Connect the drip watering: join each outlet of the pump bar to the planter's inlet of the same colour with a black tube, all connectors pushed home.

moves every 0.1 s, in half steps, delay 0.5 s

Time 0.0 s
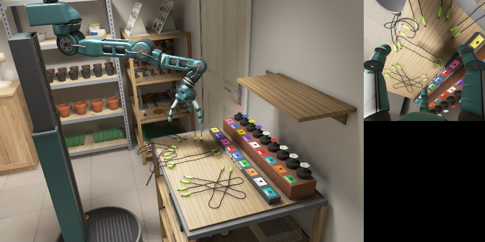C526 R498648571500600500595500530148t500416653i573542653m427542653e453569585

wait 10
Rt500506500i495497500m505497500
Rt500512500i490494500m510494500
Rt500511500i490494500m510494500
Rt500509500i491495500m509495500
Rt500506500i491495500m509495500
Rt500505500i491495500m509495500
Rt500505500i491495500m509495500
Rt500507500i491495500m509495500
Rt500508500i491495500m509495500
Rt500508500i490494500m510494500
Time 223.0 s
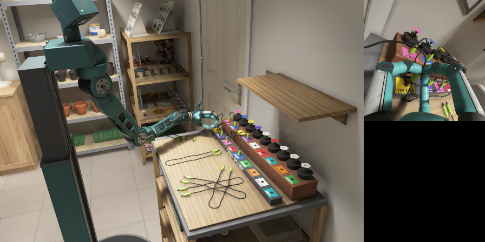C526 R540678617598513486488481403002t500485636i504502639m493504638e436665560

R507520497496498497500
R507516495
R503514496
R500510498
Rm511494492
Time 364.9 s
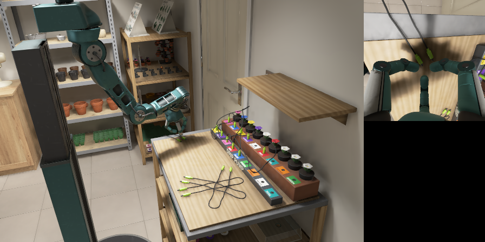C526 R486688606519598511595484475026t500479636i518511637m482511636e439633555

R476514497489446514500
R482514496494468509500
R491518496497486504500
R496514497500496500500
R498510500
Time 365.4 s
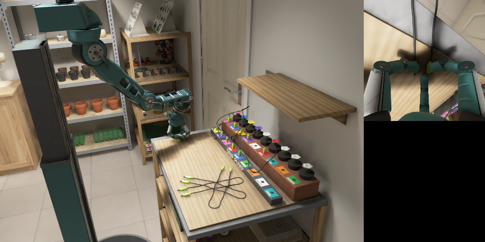C526 R488697609512599507595486526026t500479636i518511637m482511636e450622569

hold
R500502500t500499501
hold
hold
hold
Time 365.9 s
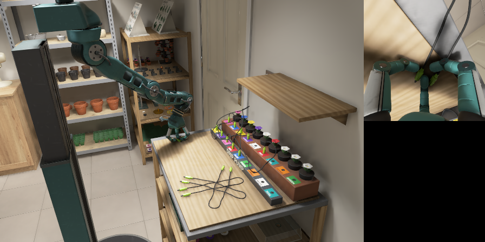C526 R483701609502600503581497559026t500479636i518511637m482511636e454614577

Rt500504501i496497500m504498500
hold
Ri495497500m504498500
Rt500504500i495497500m504497500
Ri495497500m504498500
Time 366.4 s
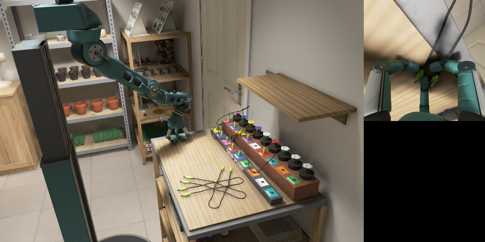C526 R483702609502600503581497558025t500479636i518511637m482511636e454613577

Rt500504500i495497500m504497500
Rt500498501i495497500m501500500
Rt500498500i495497499
Ri495497499
Rt500502499i498499498m503498498
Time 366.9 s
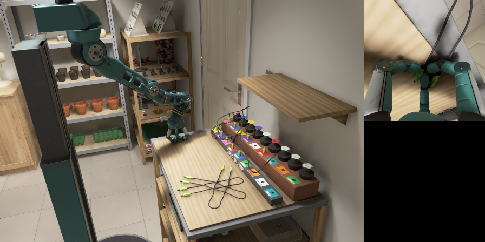C526 R483702609502600502581497558015t500484636i512507637m486508637e454613577

Rt500505498i496498496m506496496
Rt500508497i494496494m509495494
hold
hold
Ri494496495m507496496
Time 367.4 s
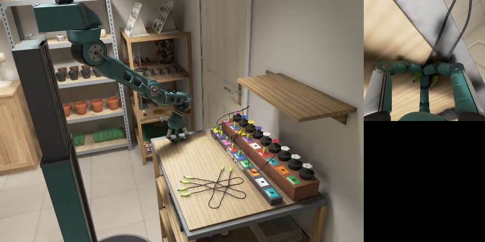C526 R483702609502600503581497558009t500483636i506503636m488507637e454613577

Rt500507497
hold
hold
R502498500
R502492500500504500500
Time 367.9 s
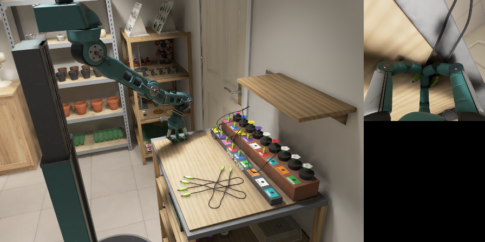C526 R483702609502600503581497558004t500485636i505503635m491505635e454613577

R502486500500510500500
R504482501498522502500
R504480501495536503500
R504478501493546505500
R502476502491552506500
